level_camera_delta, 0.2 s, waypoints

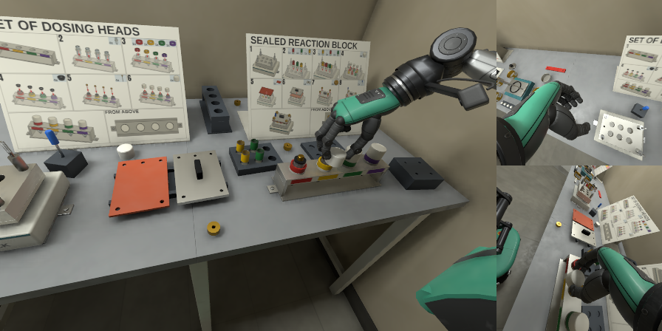R 214 256 346, -1 100 -1, -100 -1 4, 30, tips 15 24 124, 24 69 125, 6 69 126, -10 43 56, -22 42 51. L -565 54 212, 35 93 11, 80 -23 -55, 44, tips 15 -17 124, 21 -76 125, 4 -76 125, -12 -76 122, -28 -78 110. Base. Head -26 30. Camera 390, 7 67 74, 99 -10 0

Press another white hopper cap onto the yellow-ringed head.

R501494516501520500485t501515497i499493498m500492497r500499500l500500500 L500500500500500500499t500501500m500500500r500500500l500500500 B500500500
